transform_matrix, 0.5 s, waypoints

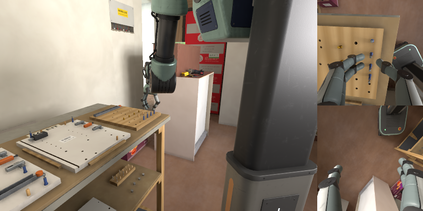R 351 -380 279, 0 0 -100, 0 100 0, 126, tips 0 -75 146, 12 74 147, -12 74 147. L 519 252 85, 11 3 -99, -60 -79 -9, 26, tips 0 22 146, 12 -21 146, -12 -21 147. Base. Camera -464 361 393, 95 -15 -29, -16 -99 0
right matrix: -1.000 0.000 -0.002 0.351 0.000 1.000 0.002 -0.380 0.002 0.002 -1.000 0.279; gripper: 0.126; thumb: 0.000 -0.075 0.146; index: 0.012 0.074 0.147; middle: -0.012 0.074 0.147
left matrix: 0.792 -0.601 0.109 0.519 -0.606 -0.795 0.026 0.252 0.071 -0.087 -0.994 0.085; gripper: 0.026; thumb: 0.000 0.022 0.146; index: 0.012 -0.021 0.146; middle: -0.012 -0.021 0.147
base: 0.000 0.000 0.000

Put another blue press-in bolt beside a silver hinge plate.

right matrix: -1.000 0.000 -0.002 0.351 0.000 1.000 0.003 -0.380 0.002 0.003 -1.000 0.280
left matrix: 0.797 -0.594 0.106 0.519 -0.600 -0.800 0.027 0.252 0.069 -0.085 -0.994 0.051; gripper: 0.010; thumb: 0.000 0.013 0.146; index: 0.012 -0.012 0.147; middle: -0.012 -0.012 0.147
base: 0.000 0.001 0.000
